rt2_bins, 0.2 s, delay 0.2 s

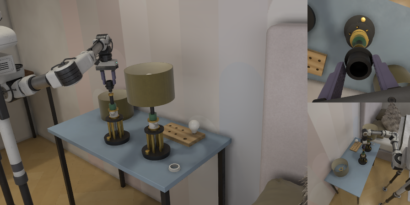R 675 -169 347, 0 -1 -100, -50 86 -1, 46. Base. Camera -263 -1458 802, 65 67 -35, 69 -72 -8

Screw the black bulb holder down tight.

0 128 128 128 128 129 212 148 128 128 128
